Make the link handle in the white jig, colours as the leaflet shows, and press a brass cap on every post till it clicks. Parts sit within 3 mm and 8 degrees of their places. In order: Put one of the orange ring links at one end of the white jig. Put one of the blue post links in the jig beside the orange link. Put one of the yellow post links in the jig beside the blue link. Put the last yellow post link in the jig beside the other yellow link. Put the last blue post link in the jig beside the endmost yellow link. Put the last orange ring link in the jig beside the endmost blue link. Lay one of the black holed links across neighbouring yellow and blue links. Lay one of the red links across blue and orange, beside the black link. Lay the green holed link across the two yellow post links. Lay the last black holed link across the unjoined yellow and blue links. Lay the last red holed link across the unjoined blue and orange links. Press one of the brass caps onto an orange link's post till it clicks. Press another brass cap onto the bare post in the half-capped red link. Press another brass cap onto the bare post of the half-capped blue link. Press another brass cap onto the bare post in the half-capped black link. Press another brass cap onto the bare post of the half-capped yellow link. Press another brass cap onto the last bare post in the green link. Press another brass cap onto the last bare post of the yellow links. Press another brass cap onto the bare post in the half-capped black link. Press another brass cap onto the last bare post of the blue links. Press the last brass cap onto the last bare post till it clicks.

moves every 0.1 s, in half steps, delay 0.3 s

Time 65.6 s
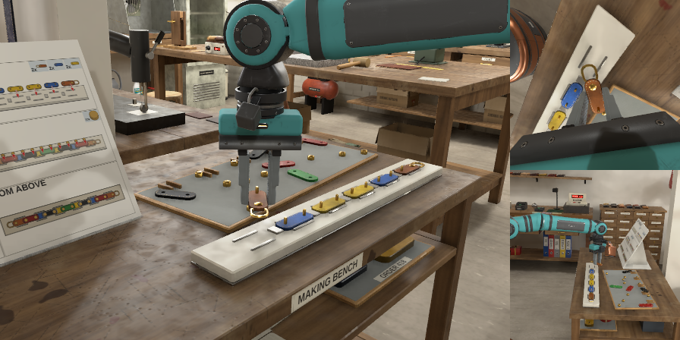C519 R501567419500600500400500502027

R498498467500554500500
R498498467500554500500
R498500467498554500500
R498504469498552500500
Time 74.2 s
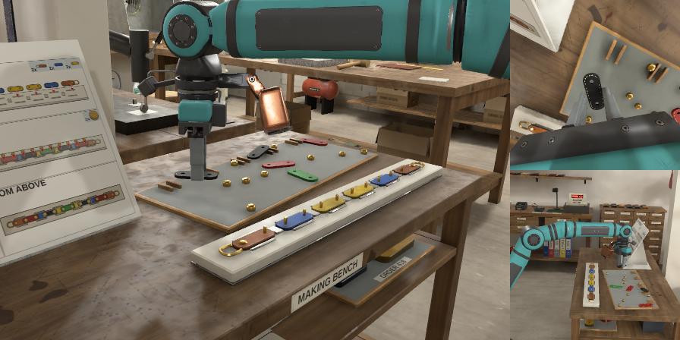C519 R480568449500600500494500600027

R607498459500446498500
R607498459500448498500
R607498459500448500500
R605498461500448500500
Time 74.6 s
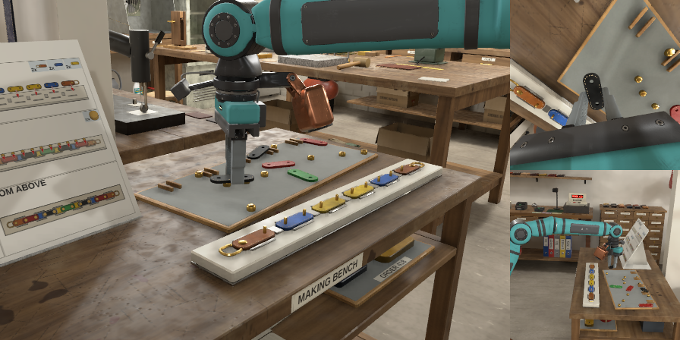C519 R496568443500600500467500594027

R598502464500450500500
R590508466500456498500
R572516473500464498500
R553520479500474500500
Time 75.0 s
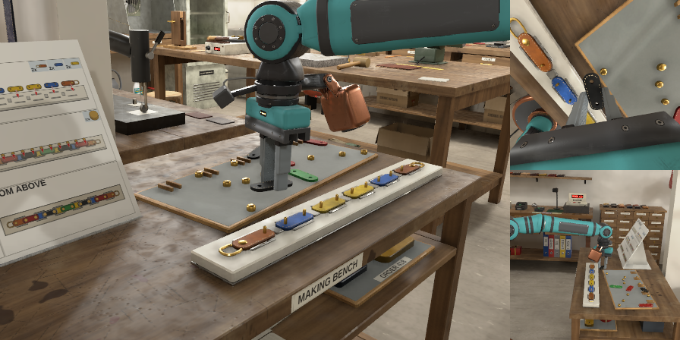C519 R511568437499600500443500582027

R533516488500484500500
hold
hold
hold
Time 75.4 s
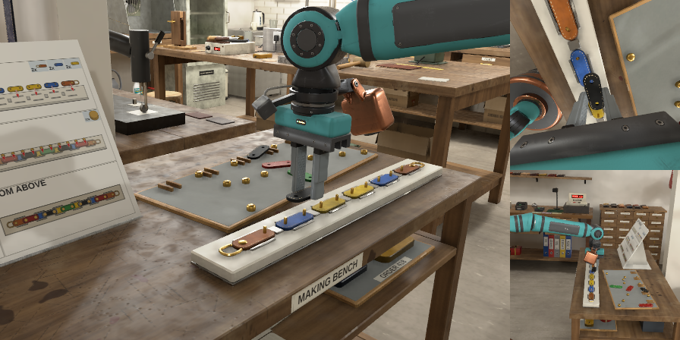C519 R522570433500600500428500569027

R502498498
hold
R502498498
R502502498500498500500
R502506498
R502510498
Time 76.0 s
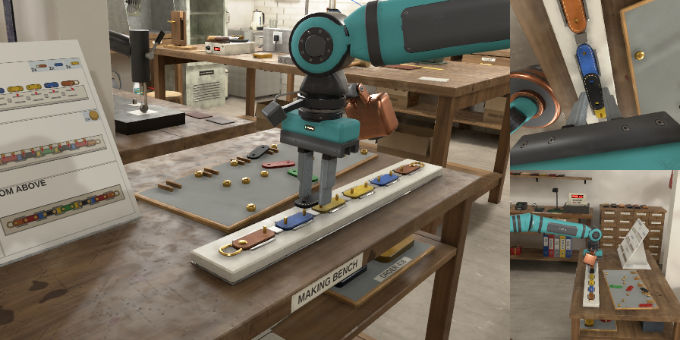C519 R523571433500600500427500568027

R502512498
R502512498
R502510498
R502510498
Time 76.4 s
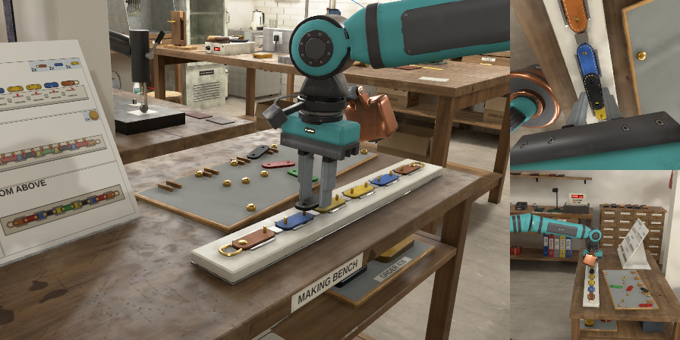C519 R523572433500600500426500568027

R502508500
R502506500
hold
hold
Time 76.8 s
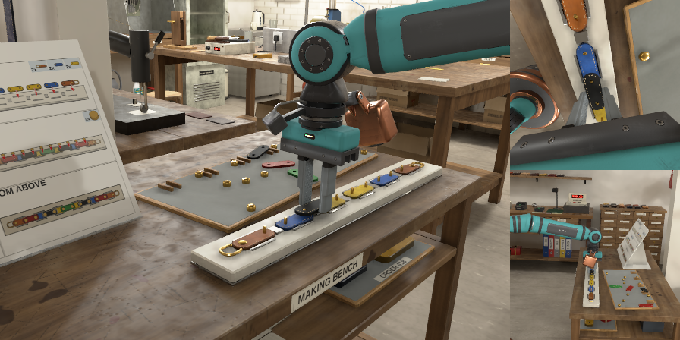C519 R523574433500600500426500568027

hold
R500498498500500500513
hold
hold
hold
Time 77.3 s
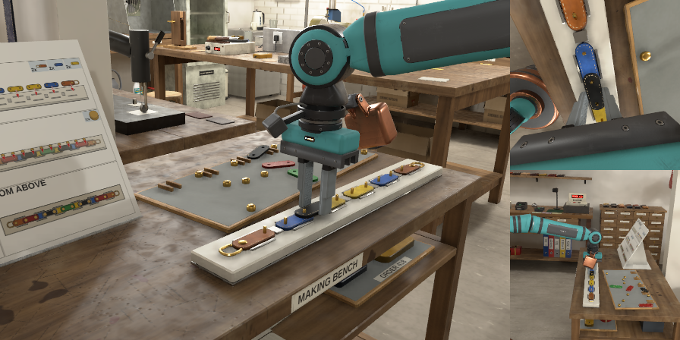C519 R523575433500600500426500568027

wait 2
R502486500
R502476502
R504466513500494500500
R505462527500488500500
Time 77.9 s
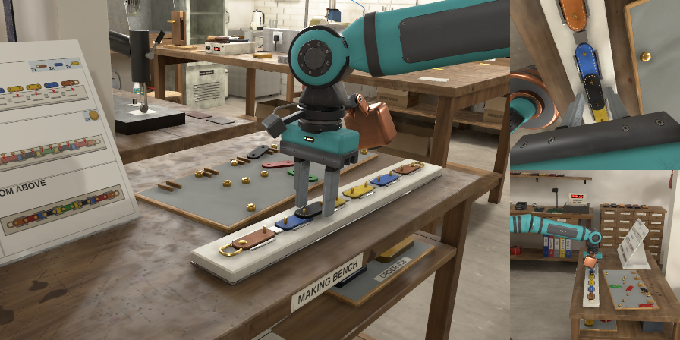C519 R523575433500600500426500568040

R509464550500478500500
R511470573500468500500
R513478594500460500500
R514486608500452500500
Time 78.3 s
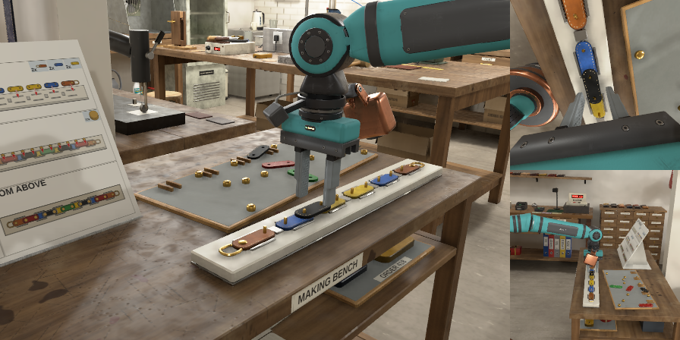C519 R523570436500600500423500564040

R515492617500450500500
R516496621502448500500
R516498623502448500500
R518496623502446500500
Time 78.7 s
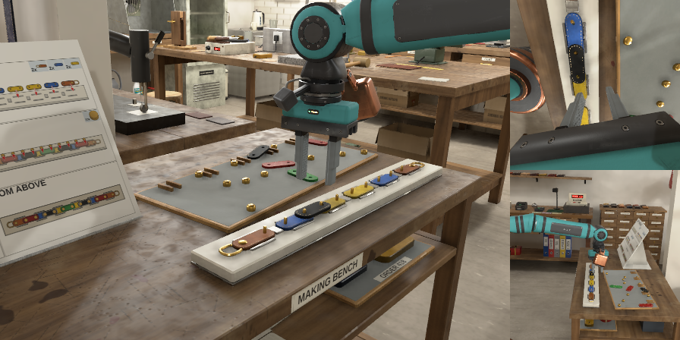C519 R525567450500600499411501545040

R518496623502446500500
R516498623500446500500
R516498623500446502500
R516498623500448500500
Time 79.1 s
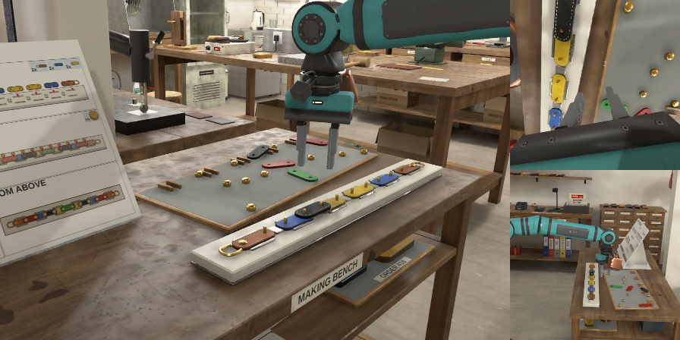C519 R527567469500600500402501519040

R516498621502448500500
R516496621502448500500
R516498621502446500500
R516498621502446500500
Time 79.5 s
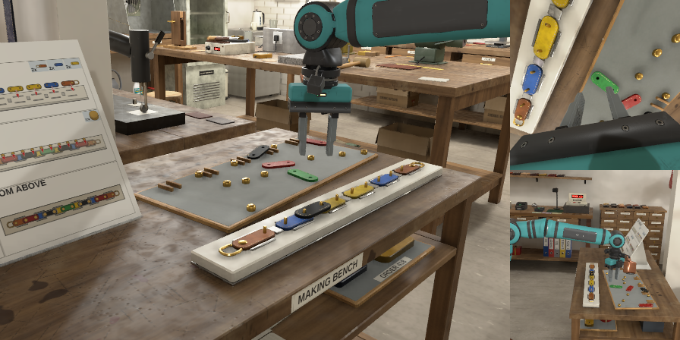C519 R529567487500600499400500492040

R516498621502446500500
R516498621502448500500
R516498621500448500500
R516498621500448500500
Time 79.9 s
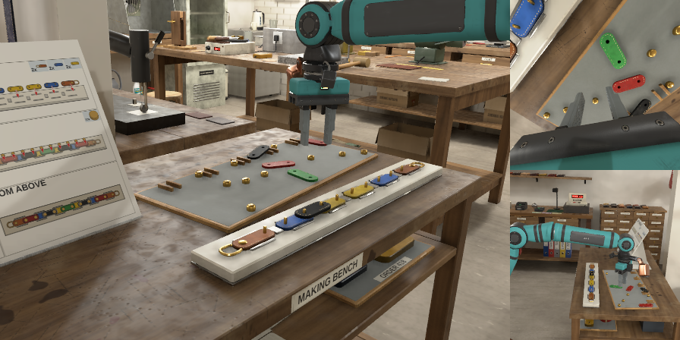C519 R531567506500600500407500464040

R516498623500446500500
R516500621500448500500
R515504613502450500500
R514512600502456500500
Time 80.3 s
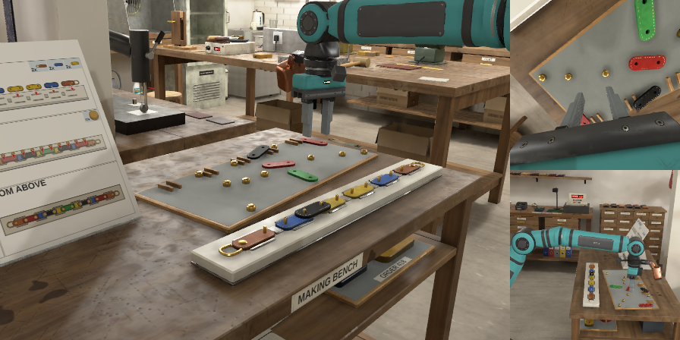C519 R534568526500600499422500438040

R512520579502464500500
R507526558500474500500
R504522533500484500500
R503512517
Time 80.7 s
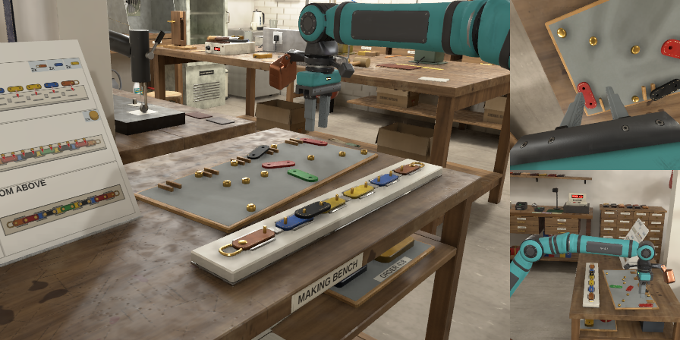C519 R535570542500600500438500422040

hold
hold
hold
hold
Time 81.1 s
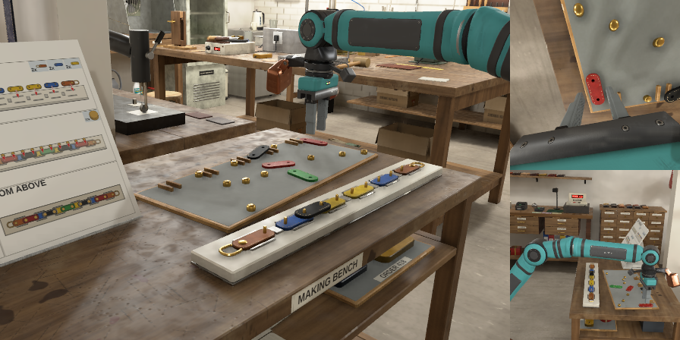C519 R536572545500600500442500418040

hold
hold
R501496496
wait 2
R496510497
R492524499
R492532499
R494532499
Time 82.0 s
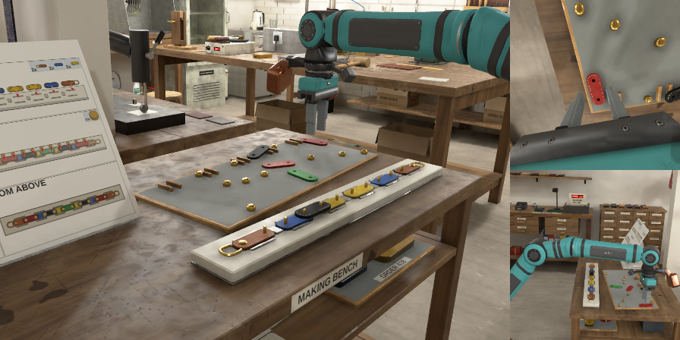C519 R536572545500600500442500419040

R498522498
R500514498
hold
hold
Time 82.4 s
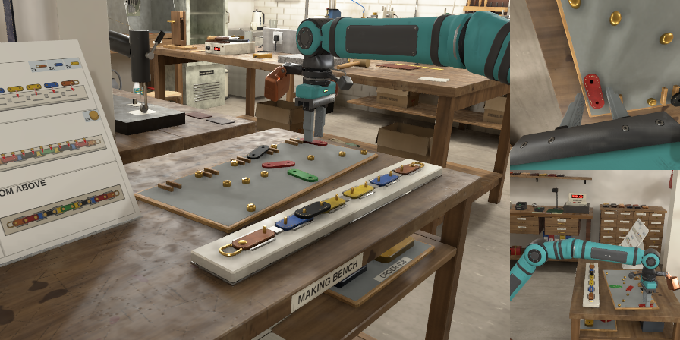C519 R534577545500600500442500419040

hold
R503496496500498500484
hold
hold
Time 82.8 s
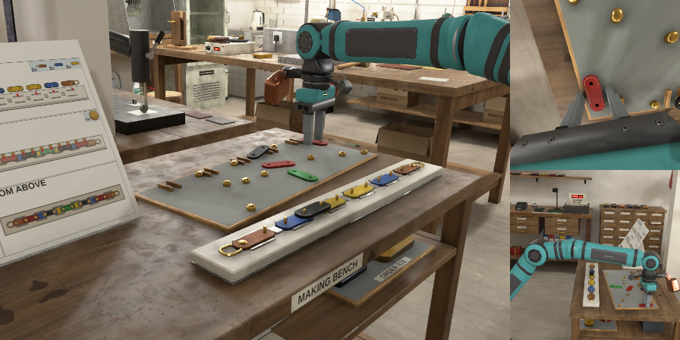C519 R534579545500600500442500419040

hold
R500498498
R500498498500500500495
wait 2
R500484498
R501472494
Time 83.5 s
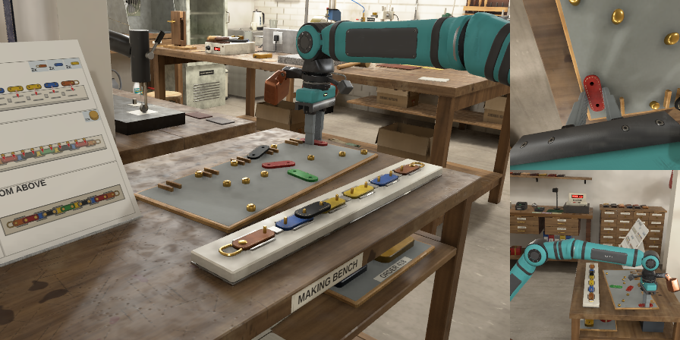C519 R535579545500600500443500418027

R497454481502496500500
R495444462502490500500
R488442433502480500500
R481448405500470500500
R476462378500462500500
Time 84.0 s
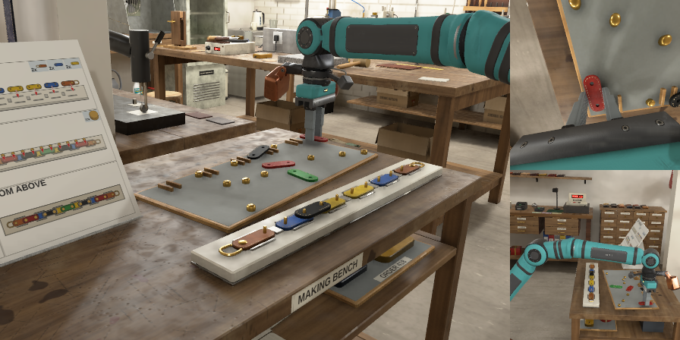C519 R534574543500600500444500417027

R471476360498456500500
R469486350498454502500
R468492343498452502500
R468496343500452502500
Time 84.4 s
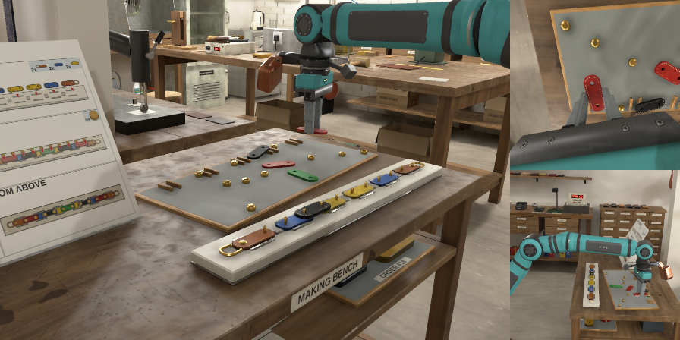C519 R531568528501600500459501409027

R469496342500450500500
R469496342500450500500
R469496342500450500500
R469496342498452500500
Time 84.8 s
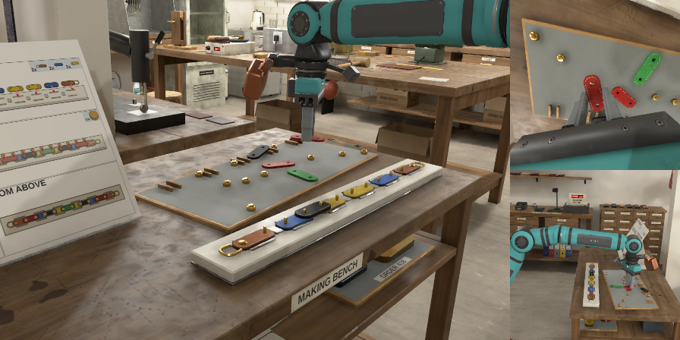C519 R526568506500600500483500401027

R468496343498452502500
R468496343498452502500
R468498343498450502500
R471496342500450500500
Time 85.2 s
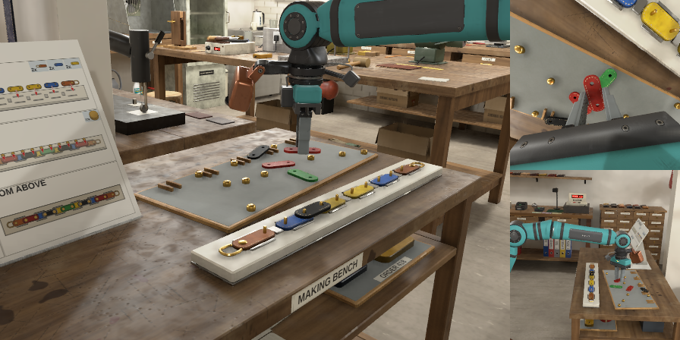C519 R521567480500600500511500401027

R469498342500450500500
R468496343500452500500
R468498343498452500500
R468498343498452500500
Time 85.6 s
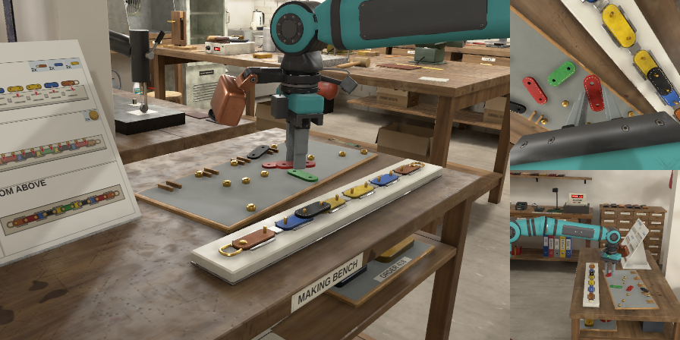C519 R517567459500600501534500406027

R468500345498452500500
R470502354498454502500
R474506369498458502500
R481514395498468502500
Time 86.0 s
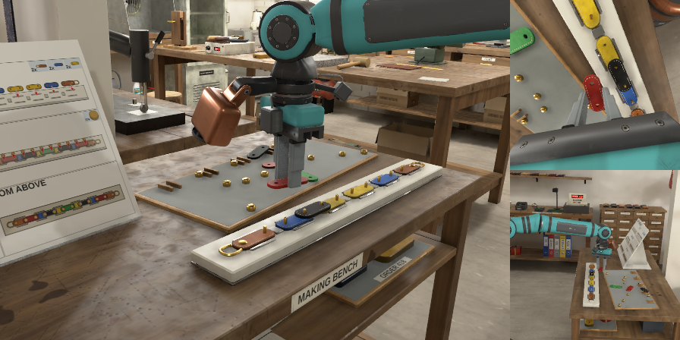C519 R512568436501600501556500417027

R486520422498476500500
R492518454
R496510477500492500500
hold
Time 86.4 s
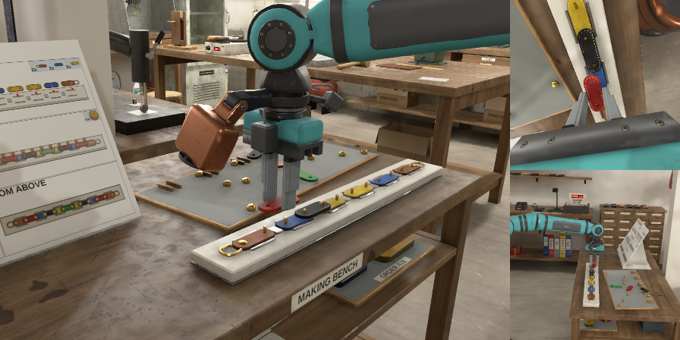C519 R508569419500600500571500429027

hold
hold
hold
hold
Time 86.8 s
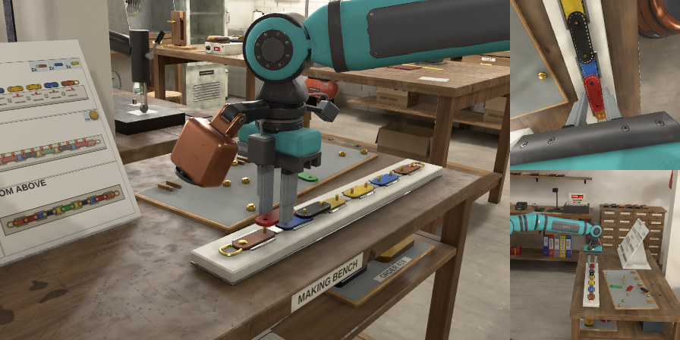C519 R507571416500600500573500432027

hold
R504498503
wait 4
R502498500
R500502500
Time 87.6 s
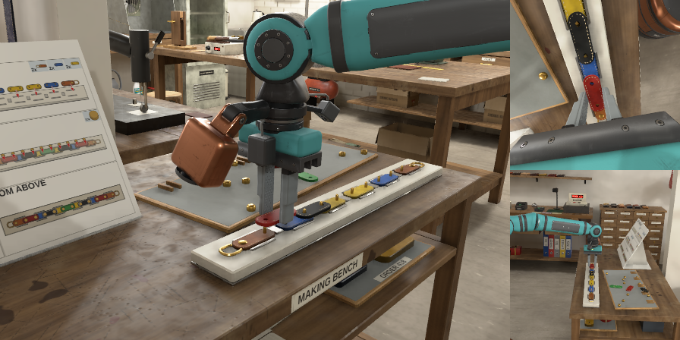C519 R507571416500600500573500432027

R500504500
R500508500
R502510498
R502510498
R502512498
R502510500
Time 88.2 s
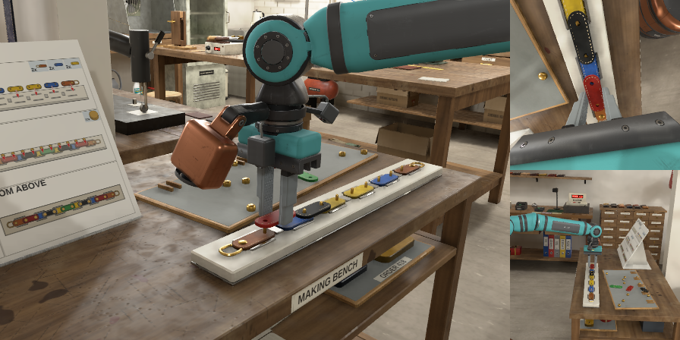C519 R507572416500600500573500432027

R502508500
R502504500
hold
hold
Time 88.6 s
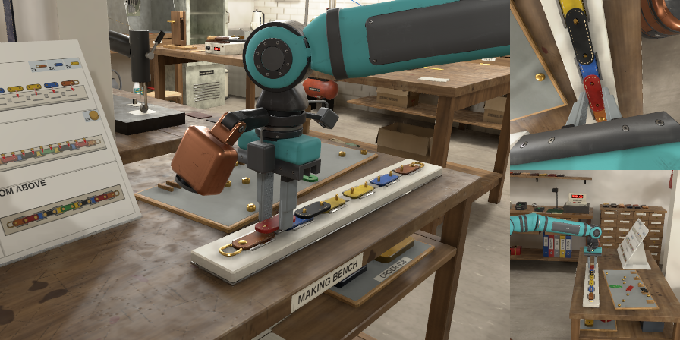C519 R507574416500600500573500432027

R502498500
hold
hold
R502498500500500500513
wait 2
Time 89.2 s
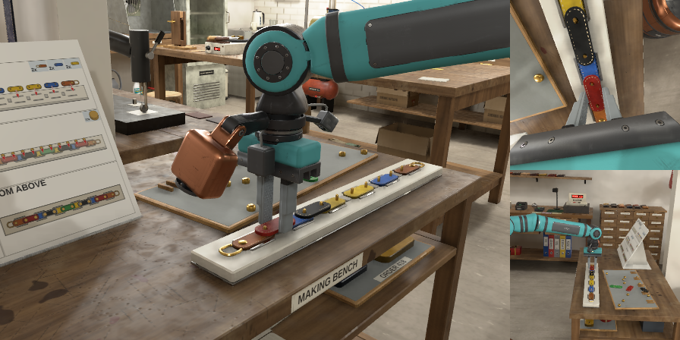C519 R507575416500600500573500432027

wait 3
R502486500
R502476500
R505466507500506500500
R507462516500512500500
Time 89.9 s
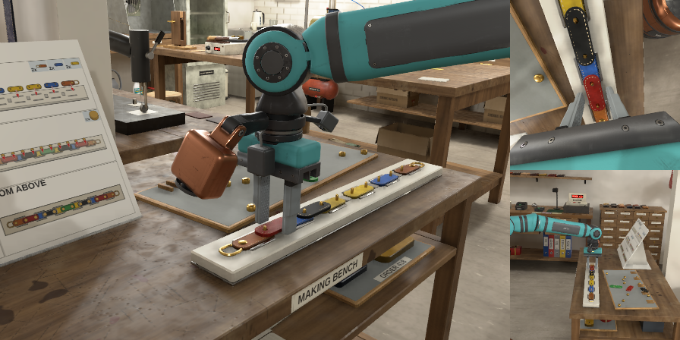C519 R507575416500600500573500432040

R511466530500524500500
R512470545500532502500
R514480558500542502500
R516486566500548500500
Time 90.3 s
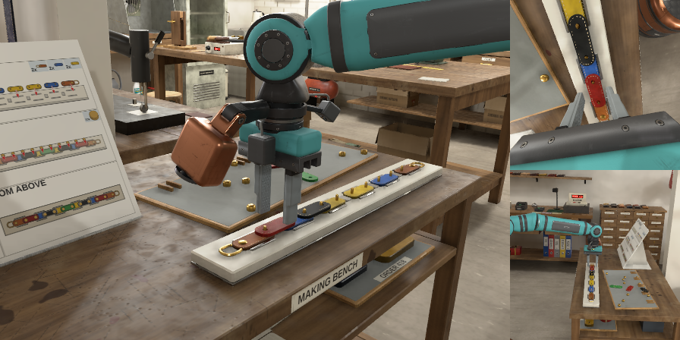C519 R508570418500600500570500429040

R519492571500552500500
R519496573500554500500
R520496575500554500500
R519498575500554500500
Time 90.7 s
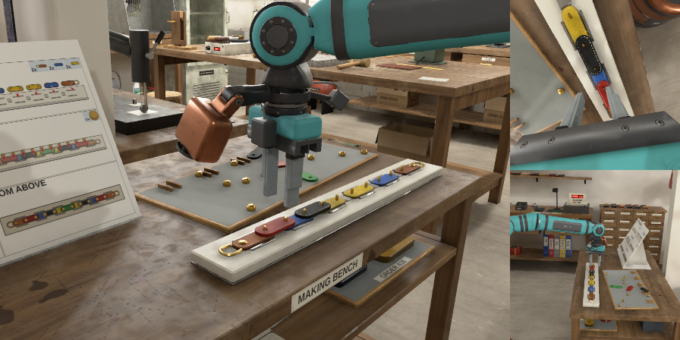C519 R510567427500600500552500415040

R519498575502554500500
R519498573502554500500
R521498573502554500500
R521496573500554500500
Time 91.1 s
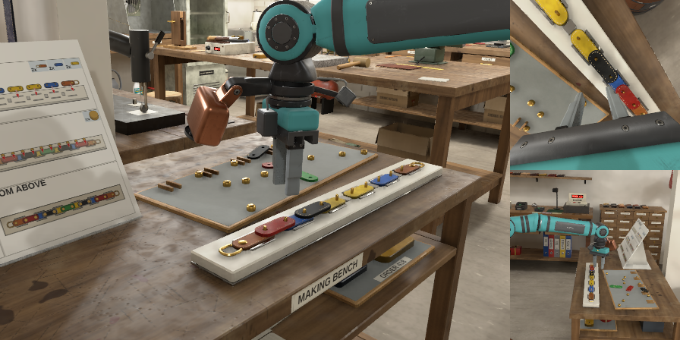C519 R512567438500600499526499403040

R519496575500554500500
R519496575500554500500
R519498575502554500500
R519498573502554498500
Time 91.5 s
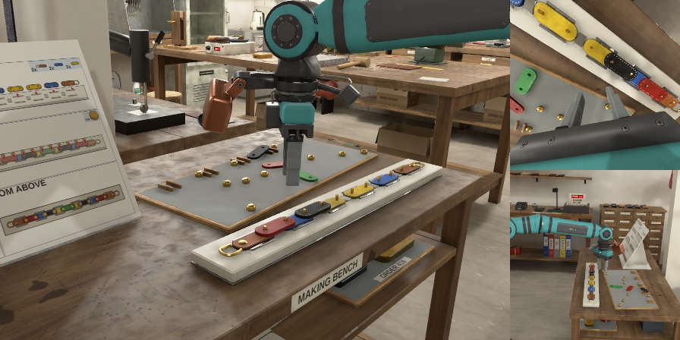C519 R515567449500600499498499400040

R519498573502554498500
R519498573500554500500
R519498573500554500500
R519498573500554500500
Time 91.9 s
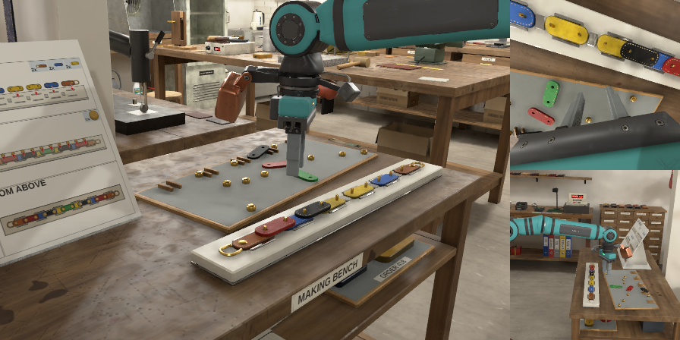C519 R517567460500600500470500405040

R519500573502554500500
R517500572502554500500
R518504568502550500500
R517510560500544500500
